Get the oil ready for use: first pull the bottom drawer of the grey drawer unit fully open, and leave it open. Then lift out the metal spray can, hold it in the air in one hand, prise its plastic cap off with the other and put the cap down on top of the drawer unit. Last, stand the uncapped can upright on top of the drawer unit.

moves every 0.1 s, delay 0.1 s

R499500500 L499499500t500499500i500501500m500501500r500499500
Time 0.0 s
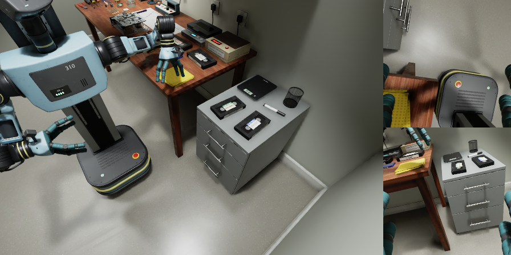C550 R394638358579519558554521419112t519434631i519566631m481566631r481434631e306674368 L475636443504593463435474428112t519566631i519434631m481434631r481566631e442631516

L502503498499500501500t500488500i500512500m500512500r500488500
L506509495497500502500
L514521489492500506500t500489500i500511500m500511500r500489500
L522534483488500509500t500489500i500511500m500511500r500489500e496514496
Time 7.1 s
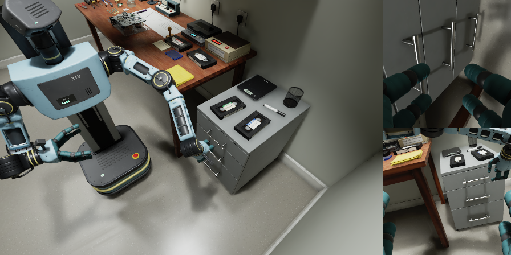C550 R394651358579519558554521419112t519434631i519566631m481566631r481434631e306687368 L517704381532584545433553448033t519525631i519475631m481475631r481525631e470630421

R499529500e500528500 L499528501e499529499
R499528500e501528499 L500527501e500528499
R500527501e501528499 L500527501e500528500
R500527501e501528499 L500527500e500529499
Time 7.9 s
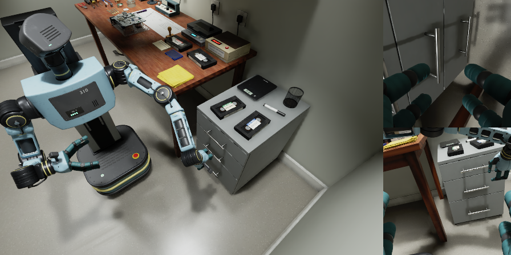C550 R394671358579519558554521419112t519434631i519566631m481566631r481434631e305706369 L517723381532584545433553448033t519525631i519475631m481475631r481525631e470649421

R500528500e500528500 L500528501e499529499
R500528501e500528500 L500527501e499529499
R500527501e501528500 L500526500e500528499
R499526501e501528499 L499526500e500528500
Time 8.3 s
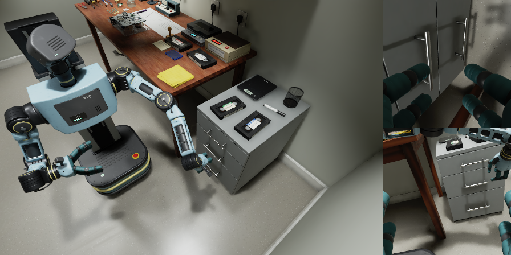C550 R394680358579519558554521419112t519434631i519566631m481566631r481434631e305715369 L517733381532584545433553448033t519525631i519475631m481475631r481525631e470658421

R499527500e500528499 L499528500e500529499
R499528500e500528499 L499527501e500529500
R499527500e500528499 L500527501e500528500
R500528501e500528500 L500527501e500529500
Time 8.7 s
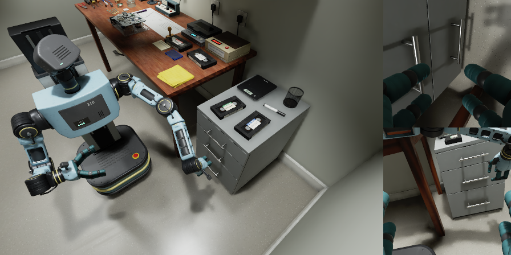C550 R394689358579519558554521419112t519434631i519566631m481566631r481434631e305724369 L517742381532584544433553448033t519525631i519475631m481475631r481525631e470667421

R500527501e501528500 L500527500e499528499
R500527501e501528500 L499527500e499528499
R499528500e500528500 L499527500e499528499
R499527500e500528499 L499526501e500528500
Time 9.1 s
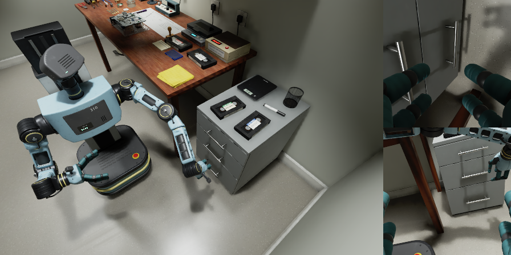C550 R394698358579519558554521419112t519434631i519566631m481566631r481434631e306733369 L517751381532584545433553448033t519525631i519475631m481475631r481525631e470676421

R499528500e500528499 L500527501e500529500
R500527501e500528499 L500527501e500529500
R500528501e500528500 L500528500e499529499
R500527501e500528500 L499527500e499529499
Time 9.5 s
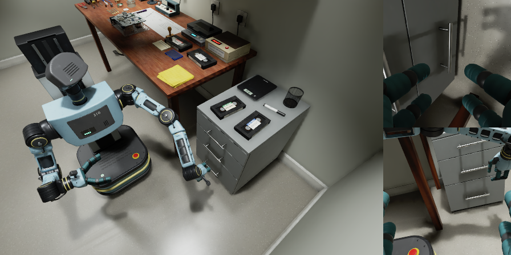C550 R394707358579519558554521419112t519434631i519566631m481566631r481434631e305742369 L517760381532584545433553448033t519525631i519475631m481475631r481525631e470685421

R499527500e501528500 L499527500e500528499
R499528500e501528500 L499527500e500528500
R499528500e500528500 L500528501e500529500
R500528500e500528500 L500527501e500529500
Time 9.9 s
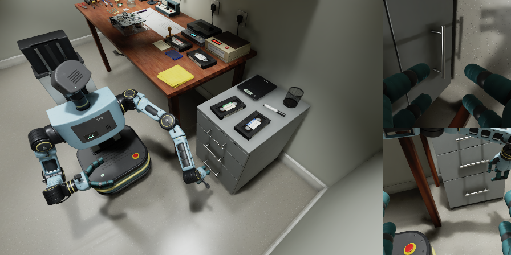C550 R394716358579519558554521419112t519434631i519566631m481566631r481434631e306751369 L517769381532584545433553448033t519525631i519475631m481475631r481525631e470694421

R500527500e500527500 L500527501e500529499
R500526501e500527499 L500526500e500527499
R500527501e500527499 L499527500e499528499
R499527501e500528499 L499526500e500528500
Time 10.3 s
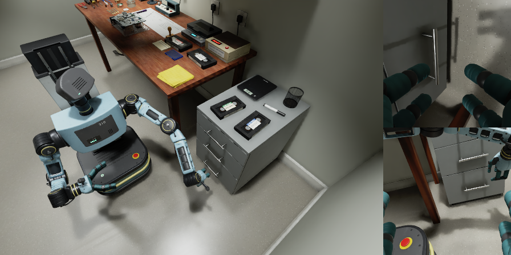C550 R394725358579519558554521419112t519434631i519566631m481566631r481434631e306760369 L517778381532584545433553448033t519525631i519475631m481475631r481525631e470703421

R499525500e501528498 L499525500e501527501
R499522500e503528496 L500522500e501525501
R500518500e503523496 L500517500e501521501
R500514500e502517497 L500513501e501516501
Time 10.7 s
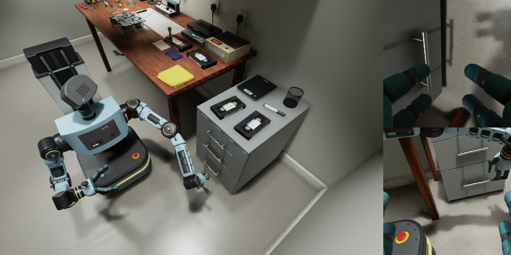C550 R394734358579519558554521419112t519434631i519566631m481566631r481434631e306769368 L517786381532584544433553448033t519525631i519475631m481475631r481525631e470712421

R500509501e501510499 L500509501
hold
hold
hold
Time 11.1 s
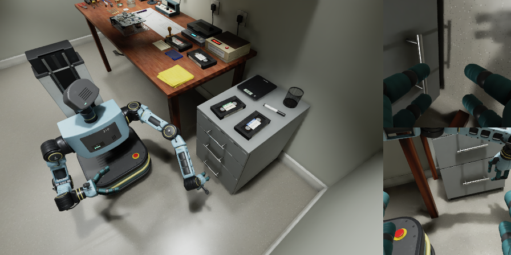C550 R394737358579519558554521419112t519434631i519566631m481566631r481434631e306774368 L517790381532584545433553448033t519525631i519475631m481475631r481525631e470716421

L499500500
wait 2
L501503506500501498500
L503507514501502495500
L506516528502504490500
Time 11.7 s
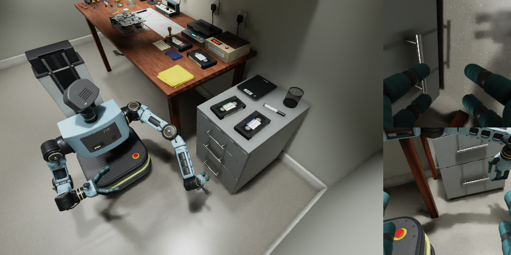C550 R394737359579519558554521419112t519434631i519566631m481566631r481434631e306774368 L517790381532583545433553448033t519525631i519475631m481475631r481525631e470716422

L509523540503506485500
L512529549504507482500
L513531552504507482500e514513535
L514531549504506483500e510521534
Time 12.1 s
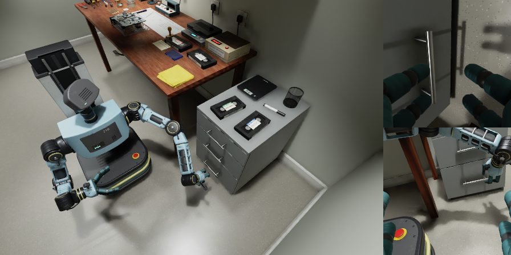C550 R394737359579519558554521419112t519434631i519566631m481566631r481434631e306774368 L520797392546576545439564454033t519525631i519475631m481475631r481525631e475716430

L515530545503506485500
L516526538502505488500
L516524531502504491500
L516520523
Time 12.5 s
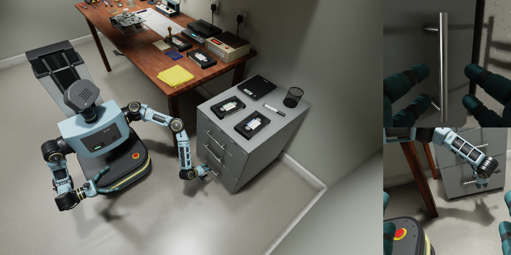C550 R394737359579519558554521419112t519434631i519566631m481566631r481434631e306775367 L525806407562565544448576461033t519525631i519475631m481475631r481525631e478722440

L516518518
L513513512
L510509507
hold
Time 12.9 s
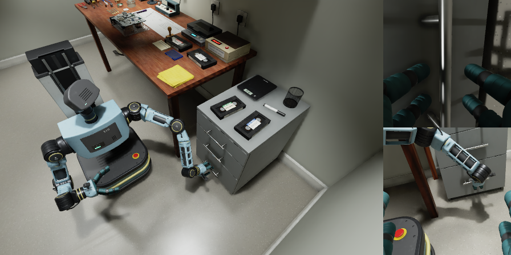C550 R394737359579519558554521419112t519434631i519566631m481566631r481434631e306775367 L530813414565562544451579463033t519525631i519475631m481475631r481525631e477725442

hold
hold
L500499500t500495500i500505500m500505500r500495500
hold
Lt500495500i500505500m500505500r500495500
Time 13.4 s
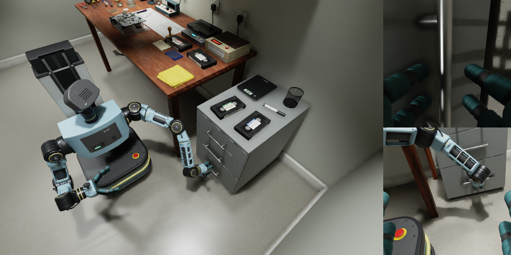C550 R394737359579519558554521419112t519434631i519566631m481566631r481434631e306775367 L532814415565562544451579463032t519524631i519476631m481476631r481524631e477726442

Lt500495500i500505500m500505500r500495500
Lt500495500i500505500m500505500r500495500
Lt500495500i500505500m500505500r500495500
Lt500495500i500505500m500505500r500495500
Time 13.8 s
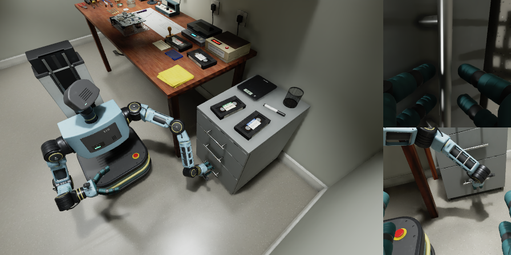C550 R394737359579519558554521419112t519434631i519566631m481566631r481434631e306775367 L532814415565562544451579463019t519517631i519482631m481482631r481518631e477726442

Lt500495500i500505500m500505500r500495500
Lt500495500i500505500m500505500r500495500
Lt500495500i500505500m500505500r500495500
Lt500495500i500505500m500505500r500495500
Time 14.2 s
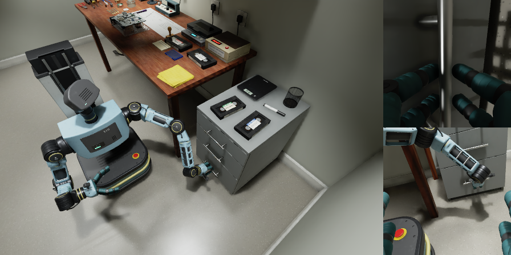C550 R394737359579519558554521419112t519434631i519566631m481566631r481434631e306775367 L532814415565562544451579463008t519512631i519487631m481487631r481513631e477726442

Lt500495500i500505500m500505500r500495500
Lt500495500i500501500m500505500r500495500
L497499499t500494497i500510495m500510496r500491496
L494499496t500481488i500530480m500529481r500472481
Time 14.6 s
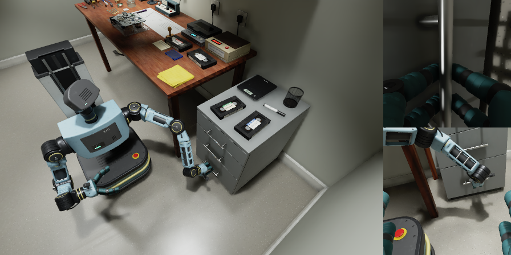C550 R394737359579519558554521419112t519434631i519566631m481566631r481434631e306775367 L532814415566562544451579463000t519507631i519490632m481492632r481507631e477726442

L487499491t500471477i500544461m500542461r500460463
L479499484499500500500t500469474i500546455m500544455r500458457
L465498474498500502500t500471476r500461459
L455495466497501503500t500473479i500543457m500542457r500463462
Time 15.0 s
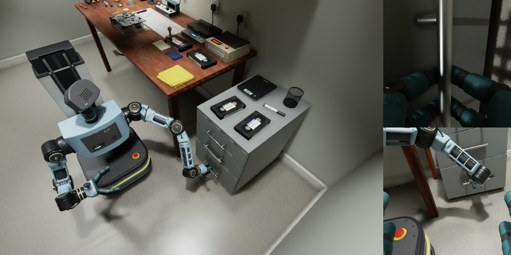C550 R394737359579519558554521419112t519434631i519566631m481566631r481434631e307775367 L530815414565562544451579463000t519501627i519494630m481495630r481501627e477727441

R499500500 L449495462497500503500
L446495460497500504500
R499499500 L443495457496500504500m500543456
R499499500 L443495457496500504500
